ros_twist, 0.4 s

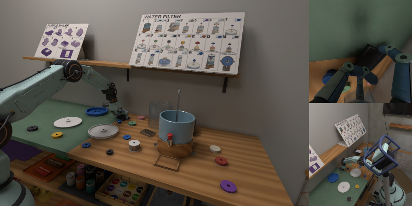R 705 -30 9, 32 -14 -94, 86 -37 35, 78, tips 0 27 100, 50 27 146, -51 27 146. Base. Camera -280 -638 484, 90 32 -29, 34 -94 5

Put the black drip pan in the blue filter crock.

twist: {linear: {x: -0.009, y: -0.008, z: 0.029}, angular: {x: 0.00, y: 0.00, z: 0.00}}
gripper: {position: 0.065}
thumb: {thumb_x: 0.000, thumb_y: 0.003, thumb_z: 0.004}
index: {index_x: -0.003, index_y: 0.002, index_z: 0.002}
middle: {middle_x: 0.008, middle_y: 0.004, middle_z: 0.002}
cmd_vel: {linear: {x: 0.000, y: 0.000}, angular: {z: 0.000}}
